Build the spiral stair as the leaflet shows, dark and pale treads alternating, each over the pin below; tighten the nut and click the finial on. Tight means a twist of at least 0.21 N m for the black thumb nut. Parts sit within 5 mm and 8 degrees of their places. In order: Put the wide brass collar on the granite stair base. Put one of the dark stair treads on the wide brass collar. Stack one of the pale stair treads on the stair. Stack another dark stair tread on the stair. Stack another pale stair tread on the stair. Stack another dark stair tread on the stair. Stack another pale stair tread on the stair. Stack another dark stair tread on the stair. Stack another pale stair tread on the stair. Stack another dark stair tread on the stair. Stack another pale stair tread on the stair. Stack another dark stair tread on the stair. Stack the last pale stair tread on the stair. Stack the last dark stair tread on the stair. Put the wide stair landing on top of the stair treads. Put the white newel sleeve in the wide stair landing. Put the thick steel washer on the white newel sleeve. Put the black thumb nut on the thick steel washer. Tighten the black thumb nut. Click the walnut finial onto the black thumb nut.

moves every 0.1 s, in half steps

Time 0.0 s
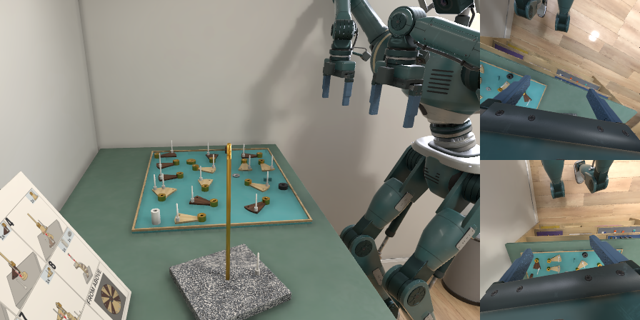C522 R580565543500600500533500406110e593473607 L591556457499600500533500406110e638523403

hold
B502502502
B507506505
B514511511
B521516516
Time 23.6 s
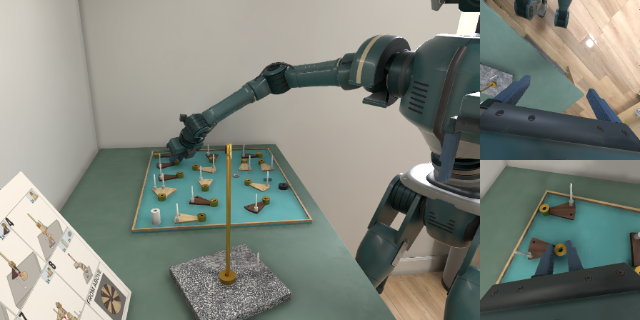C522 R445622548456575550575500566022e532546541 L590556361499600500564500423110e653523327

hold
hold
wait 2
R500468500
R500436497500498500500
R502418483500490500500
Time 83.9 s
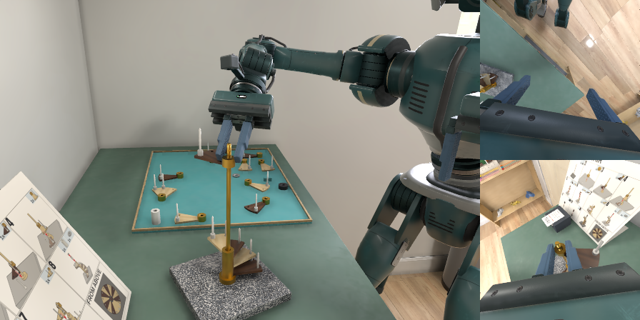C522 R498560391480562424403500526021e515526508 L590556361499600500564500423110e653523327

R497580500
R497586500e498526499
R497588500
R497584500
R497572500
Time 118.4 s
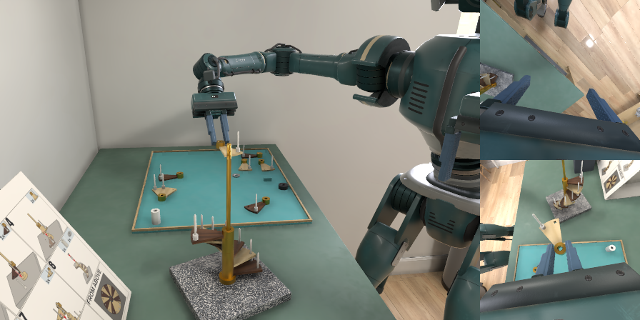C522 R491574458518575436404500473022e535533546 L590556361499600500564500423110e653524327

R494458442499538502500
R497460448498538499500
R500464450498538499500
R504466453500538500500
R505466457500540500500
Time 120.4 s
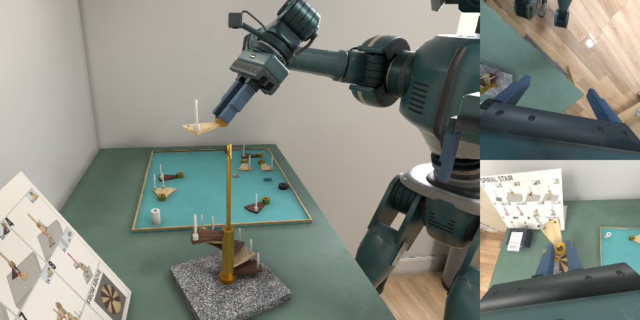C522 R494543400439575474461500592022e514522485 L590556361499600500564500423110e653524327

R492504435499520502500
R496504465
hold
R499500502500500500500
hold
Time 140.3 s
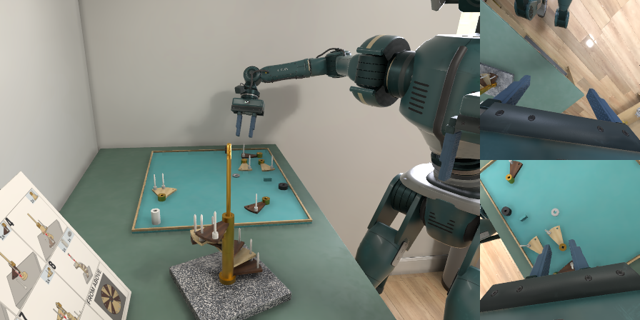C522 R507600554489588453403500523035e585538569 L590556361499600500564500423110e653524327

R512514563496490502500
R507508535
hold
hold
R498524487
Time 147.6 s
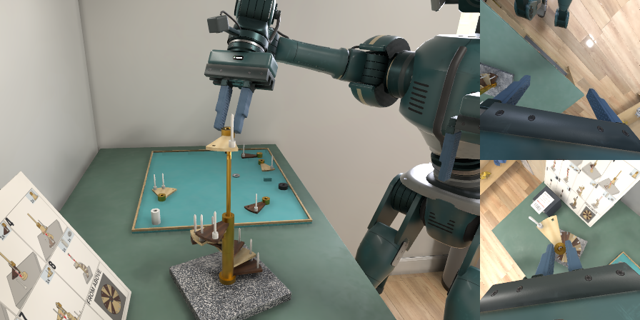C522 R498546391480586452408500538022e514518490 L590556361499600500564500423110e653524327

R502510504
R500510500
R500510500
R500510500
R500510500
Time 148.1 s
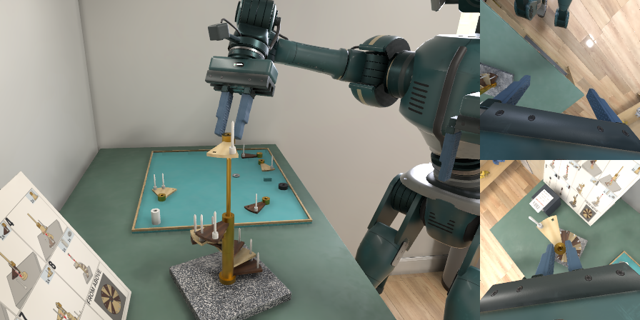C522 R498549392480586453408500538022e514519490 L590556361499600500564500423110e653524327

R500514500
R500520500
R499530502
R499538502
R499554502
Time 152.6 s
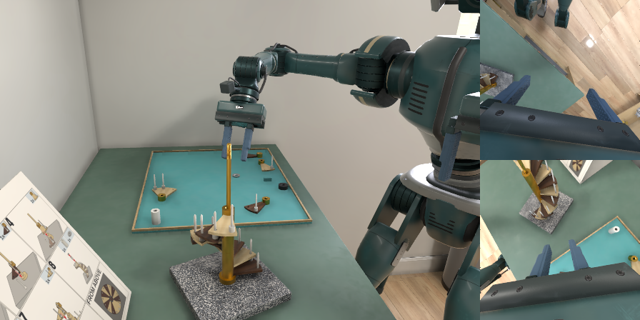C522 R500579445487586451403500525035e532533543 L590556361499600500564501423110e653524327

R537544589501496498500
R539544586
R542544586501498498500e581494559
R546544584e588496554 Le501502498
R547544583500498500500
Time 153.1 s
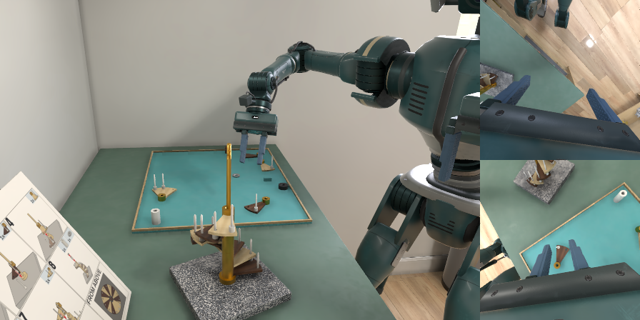C522 R512591469489586451403500523035e554532560 L590556361499600500564501423110e653524327

R550544583
R553544580503498500500
R545536565e572486520
R534526550e558492513
R518514528e530496505
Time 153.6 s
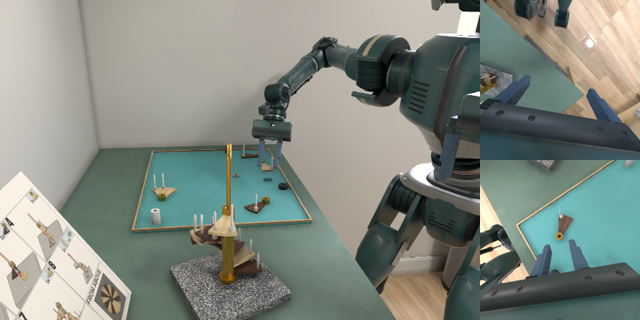C522 R524601488489586451402499522035e576528568 L590556361499600500564500423110e653524327

R505506510e507498501
Re500504500
hold
hold
R499522486
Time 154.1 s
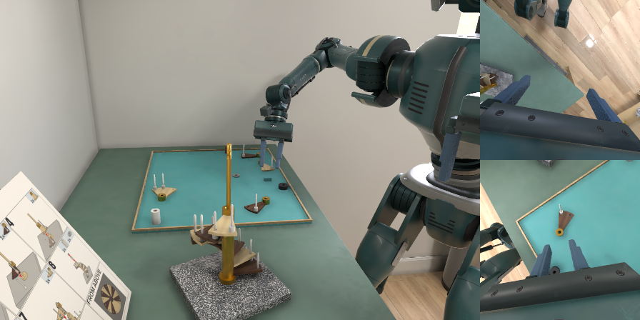C522 R525602489489587451402500521035e577528568 L590556361499600500564500423110e653524327

R495548472
R492562464
R491564461
R495556466
R495544475
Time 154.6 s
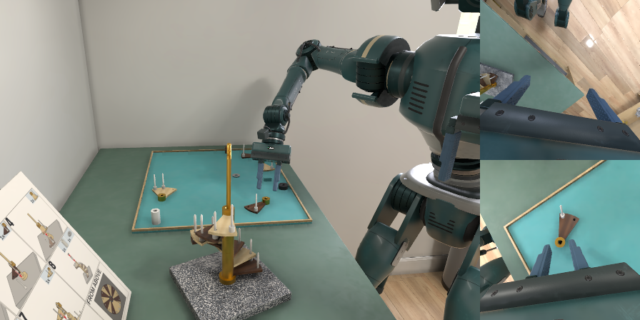C522 R523617480489587451402500521035e559531563 L590556361499600500564500423110e653524327

R496530483
R498522487
R498510493500498500500
hold
R500500500
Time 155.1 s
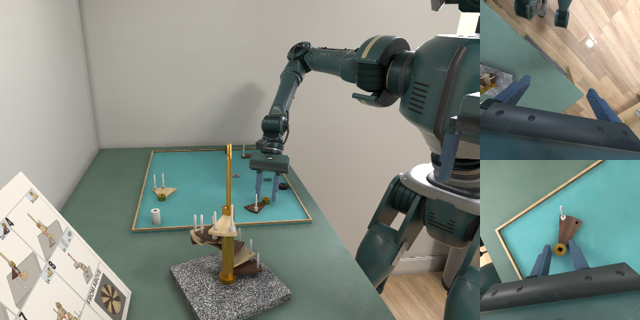C522 R522622477490587451402500521035e553532560 L590556361499600500564500423110e653524327

hold
hold
R500500500500500500465
hold
hold
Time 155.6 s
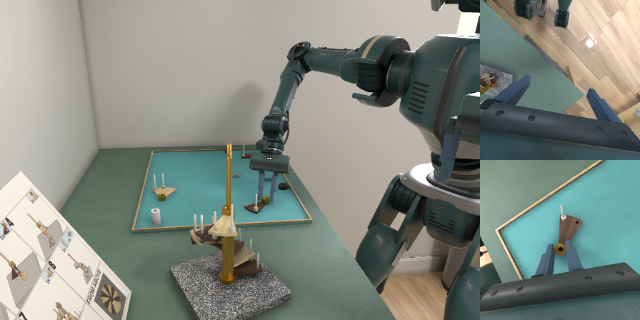C522 R522623477490587451402500521022e553532560 L590556361499600500564500423110e653524327

hold
hold
hold
R499468502
R498434499e541498520
R492414485500494500500
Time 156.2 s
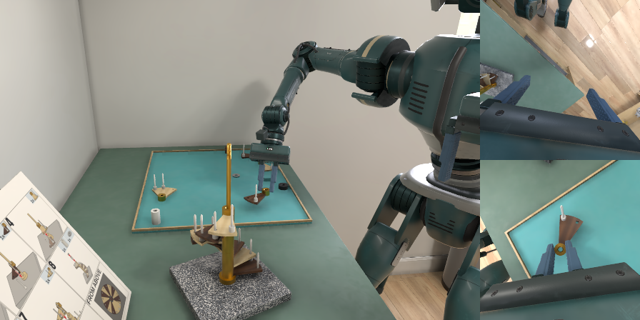C522 R522613477490587451402500520021e558531562 L591556361499600500564500423110e653524327

R479410469500488500500
R466418450500480500500
R457428437500474500500
R452432430500472500500
R452434427498472499500
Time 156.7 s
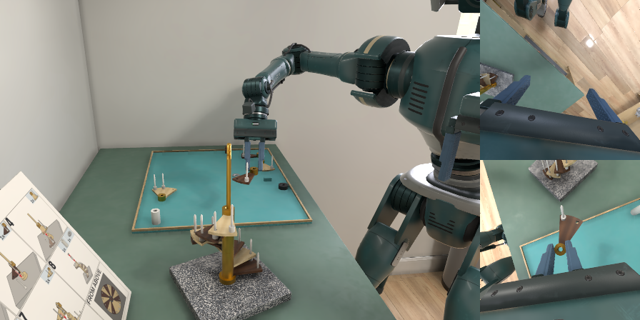C522 R511592461501587450400500499021e547533556 L590556361499600500564500423110e653524327

R456432428498472499500
R461430429499472502500
R468430427499470502500
R476428427500470500500e439480424
R487424426500468500500e444472421
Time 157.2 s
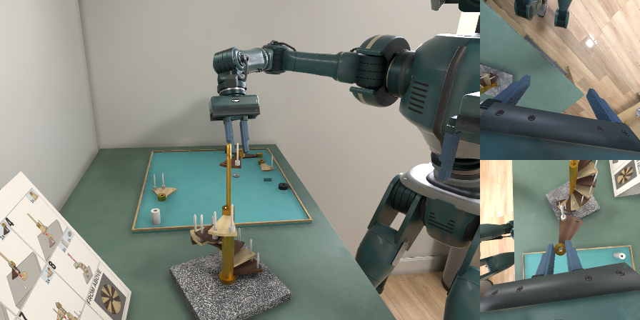C522 R502573441515587452404500470021e527531537 L590556361499600500564500423110e653524327

R496422425499468502500
R507424427500468500500
R516422426500468500500
R518426423499468502500
R518432421499468502500
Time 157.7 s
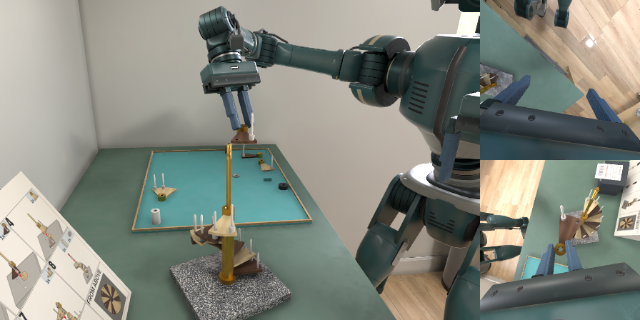C522 R505552420529586459418500442021e516523514 L590556361499600500564500423110e653524327

R512446413500470500500
R503458405500472500500e491466379
R495476398500476500500
R488488400499480502500
R485500413499486502500
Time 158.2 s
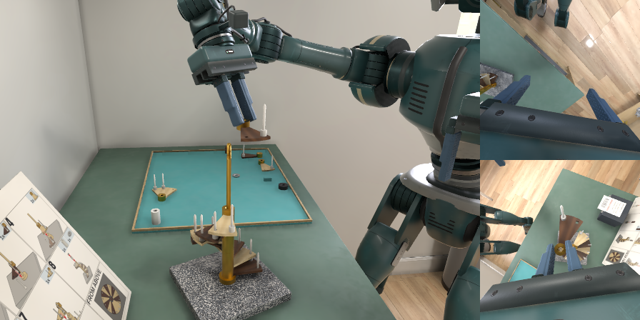C522 R505544394538586467435500424021e515516480 L590556361499600500564500423110e653524327

R485504434499490502500
R490504465
hold
hold
R499500502
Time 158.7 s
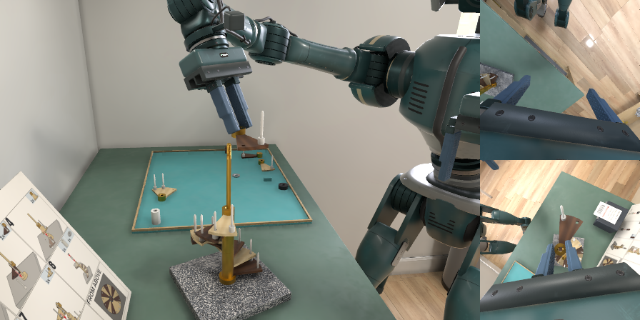C522 R503544388539587468437500423021e518516468 L590556361499600500564500423110e653524327

hold
hold
R489502509
R480506517
R479510519
R485512514501502498500
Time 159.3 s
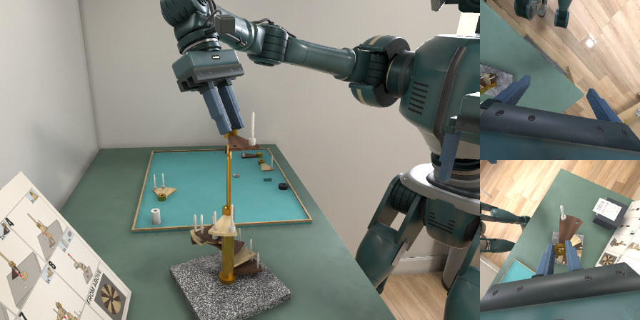C522 R500546391539586468437500423021e518516470 L590556361499600500564500423110e653524327

R493512508
R497510503
R499508502
R500508500
R500510500
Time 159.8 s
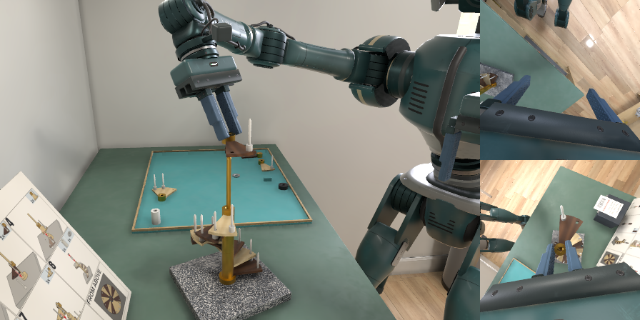C522 R499549391539586468436500423021e517518471 L590556361499600500564500423110e653524327

R500512500
R500514500
R499522502
R499526502
R499534502
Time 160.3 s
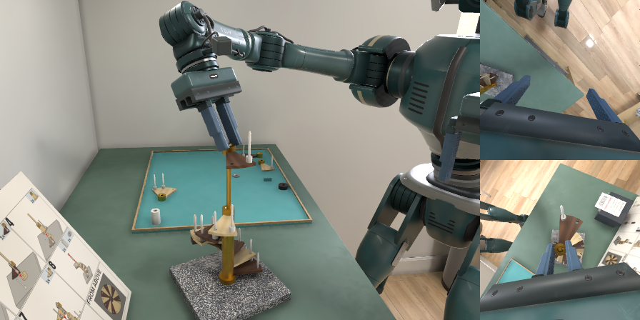C522 R499554391539586468436500423021e516520472 L591556361499600500564500423110e653524327

R499548502
R499558502
R499556502
R497550500
R497538500
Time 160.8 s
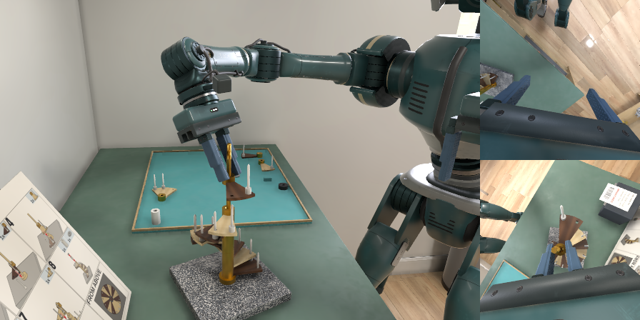C522 R499568391539586468436501423021e515527474 L591556361499600500564500423110e653524327

R497526500
R499522502
R497524500
R497532500
R497538500
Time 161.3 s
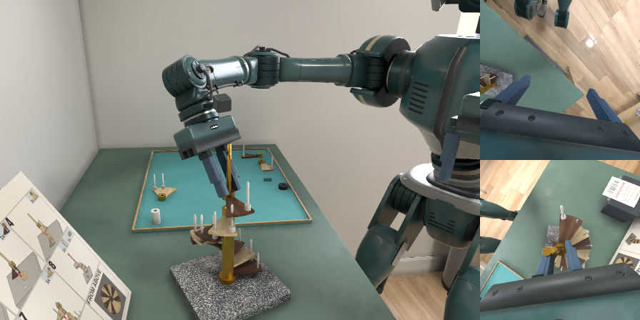C522 R499576391539586468436500423021e515531474 L591556361499600500564500423110e653524327

R497534500
R497524500
R497512500
R497504500
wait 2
R497506500502500501514
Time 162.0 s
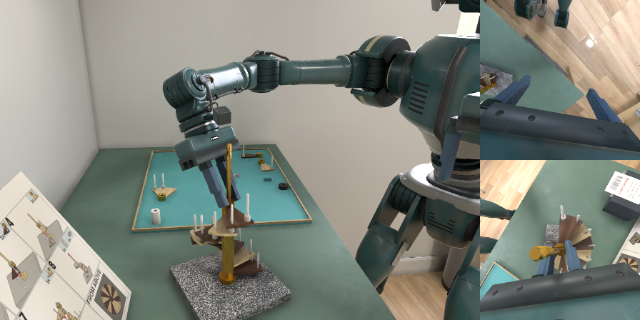C522 R499580391539586468436500423021e515533474 L591556361499600500564500423110e653524327

Re499492502
hold
hold
hold
hold
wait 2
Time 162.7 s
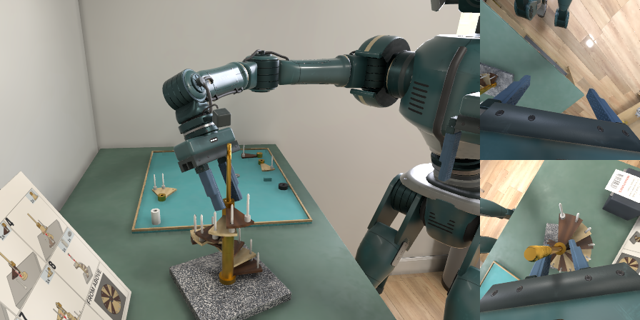C522 R499580391539587469436500423035e515533474 L590556361499600500564500423110e653524327

R489472509500506500500
R476444522500512500500
R470430541500516500500
R472430557500518500500
R480446578500514500500
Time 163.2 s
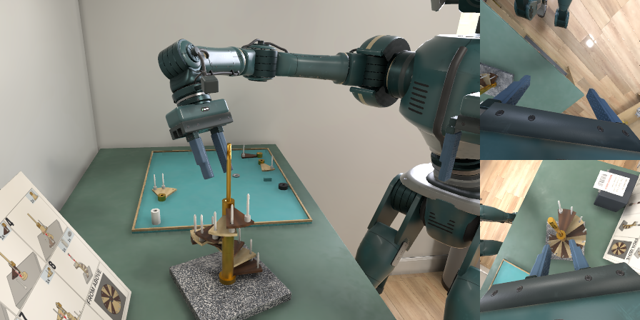C522 R493567400534587464428500431035e513527483 L590556361499600500564500423110e653524327

R494470595500510500500
R506496600500508500500e505498610
R513512601e514504610
R518518602500502497500
R519522604501502498500
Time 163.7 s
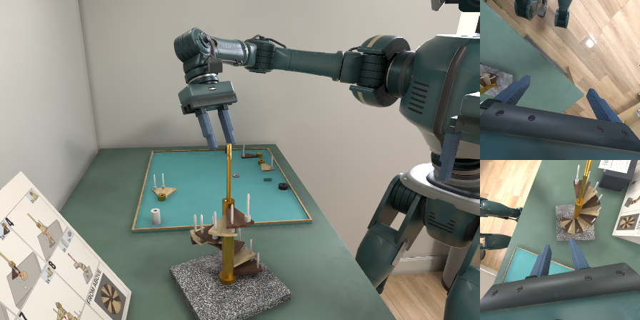C522 R495565427532587462423500436035e515527512 L590556361499600500564501423110e653524327

R518522602500502500500
R518522602500502500500
R518522602501502498500
R518522602501502498500
R518524602500504500500
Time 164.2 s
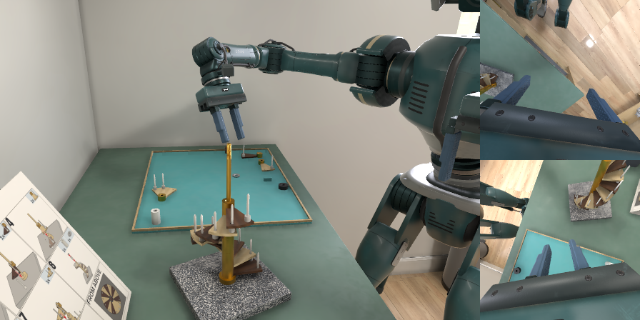C522 R500571455531587461421500438035e527531537 L590556361499600500564501423110e653524327

R519526601500504500500
R517524599501504498500
R517526599501506498500
R518526602501506498500
R518526602500506500500e569508549
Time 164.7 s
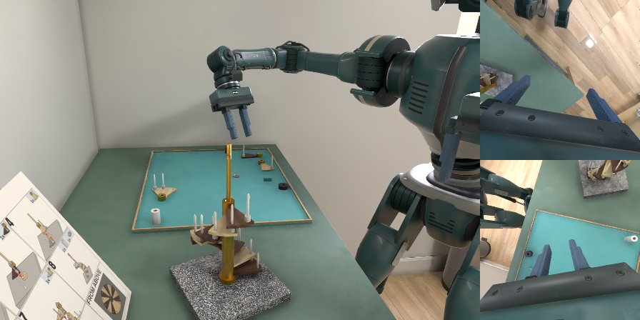C522 R505578483529587459418500442035e545532555 L590556361499600500564501423110e653524327

R517528599500508500500e570510542 Le497504500
R517528599501508498500e567504536
R517528599501508498500e565502529
R517532599501508498500
R516530598500508500500
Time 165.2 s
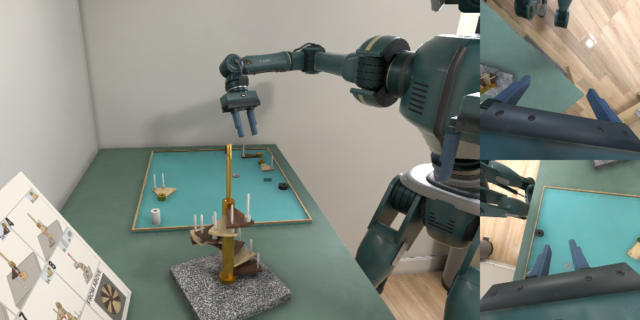C522 R510586510526586457414500449035e564534565 L590556361499600500564500423110e653525327

R517530599502508501500
R519530598502510501500
R519532598500510500500e545504509
R516532598500510500500e534510506 Le506492500
R516532598501510498500e523508504
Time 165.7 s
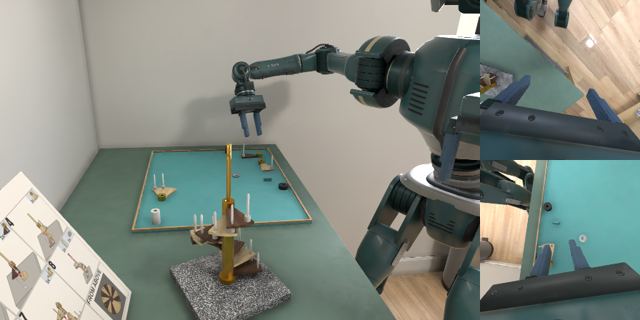C522 R514594538521586454410499457035e576534568 L590556361499600500564501423110e653524327

R517532599501510498500e521504503
R519532595502510501500
R515526581502508501500
R510518562500506500500
R505512534501504498500
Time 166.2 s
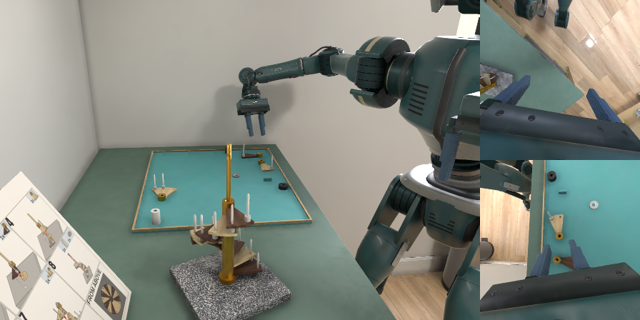C522 R519601561517586453406500465035e579536569 L590556361499600500564500423110e653524327

hold
R500500500
hold
R500504497
R503524487
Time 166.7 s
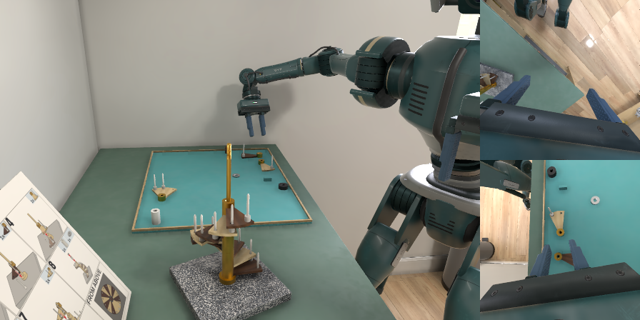C522 R519602562517587453406500465035e579536569 L590556361499600500564500423110e653524327

R508546475
R512560468e508522499
R512564465
R510558469
R508544475
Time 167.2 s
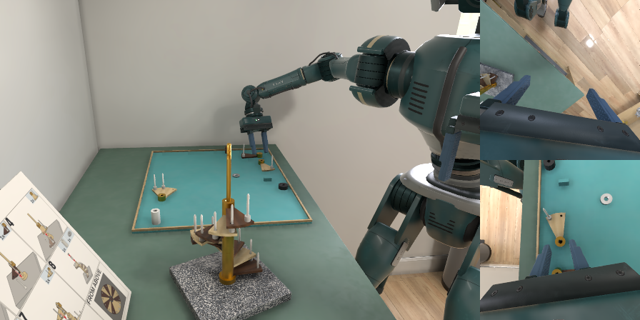C522 R522617554518587453406500465035e580540568 L590556361499600500564500423110e653524327

R506530484
R505522488
R502512494
hold
hold
R500500500500500500465
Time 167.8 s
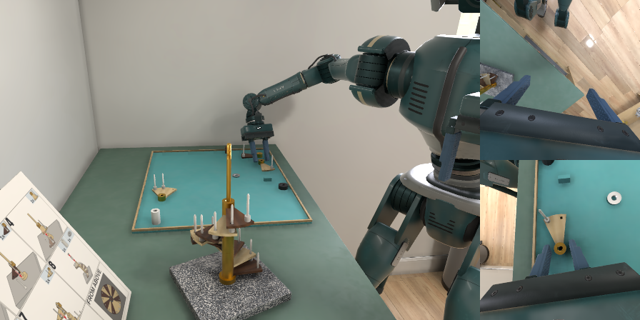C522 R523623551518587453406500465035e580542568 L590556361499600500564500423110e653524327

hold
hold
hold
hold
hold
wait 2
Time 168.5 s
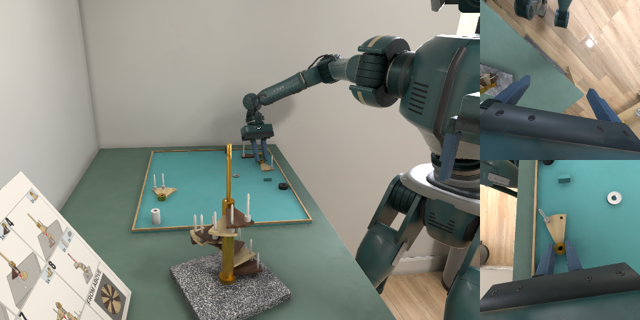C522 R523623551518587453406500465021e579542568 L590556361499600500564500423110e653524327

R500468500
R500436497
R500418479497496500500e520478504
R497416455496494499500e511486502
R492430430494490498500
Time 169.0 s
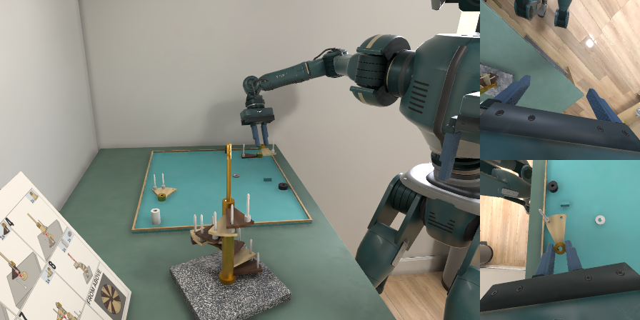C522 R522604545519586452407500463021e584537569 L590556361499600500564500423110e653523327

R488446410493488496500
R488452403491488495500
R488452400491486495500
R488454400491486495500
R488454403493488496500e451508490
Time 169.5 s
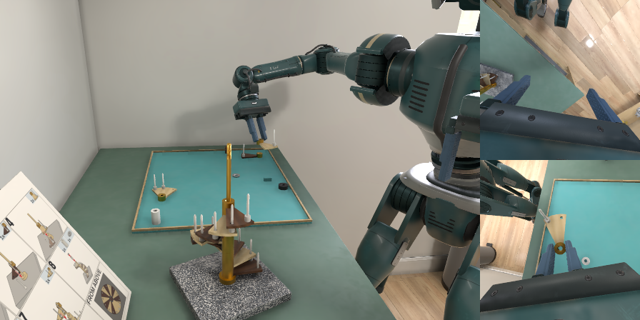C522 R519591518529581450413501451021e575534568 L590556361499600500564500423110e653523327

R488454403493488496500
R488454403491488498500
R488454403493488496500
R488454403495488496500
R488454403497490497500
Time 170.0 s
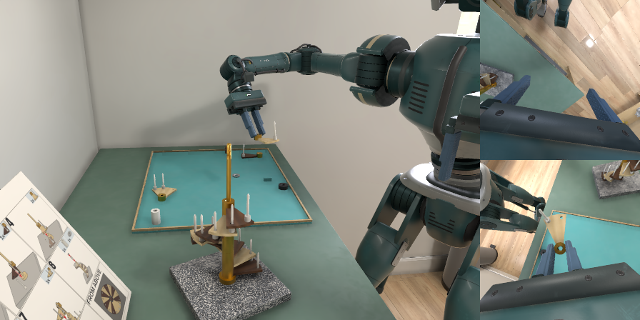C522 R516579491537578450419501441021e559534563 L590556361499600500564500423110e653523327

R488454403497492500500
R487454405497492500500
R487454405499494502500
R487454405502494501500
R488454403503494503500
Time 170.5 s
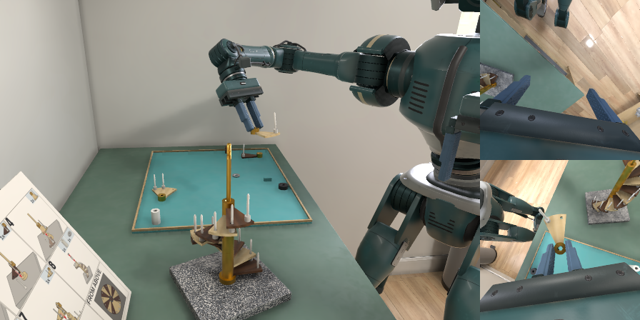C522 R512566464540578453423501436021e539532550 L590556361499600500564500423110e653524327

R487456405505496504500
R489456406505498507500
R489456406505498507500
R487456405506498505500e450466417
R487454405506498505500e455466411
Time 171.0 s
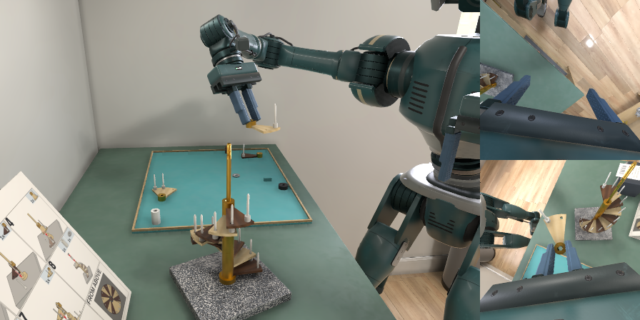C522 R509554438538583458425501433021e522526529 L590556361499600500564500423110e653524327

R487454405505496507500e462468406
R488462403505496507500e470466403
R488466400503496505500
R487474399503496503500
R486480396503496503500
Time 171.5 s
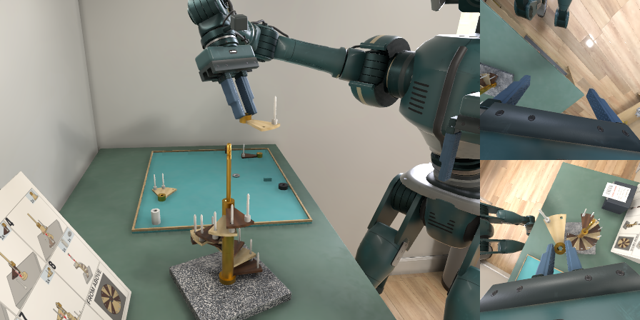C522 R506545411536586464428501430021e515517500 L590556361499600500564500423110e653524327

R486490396502496504500
R488498397500496503500
R489504411499496502500
R491506434499496502500
R493504465
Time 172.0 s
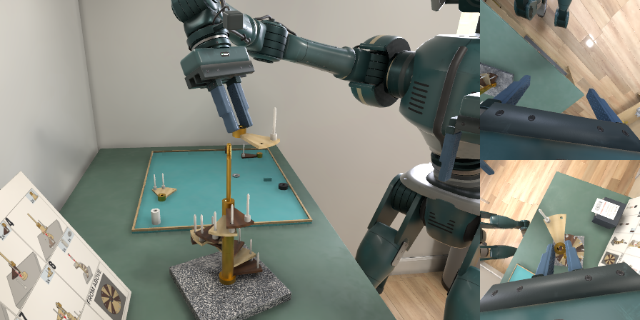C522 R503544388536587466431500427021e517515472 L590556361499600500564500423110e653524327

hold
hold
R499502502
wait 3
R499500502
hold
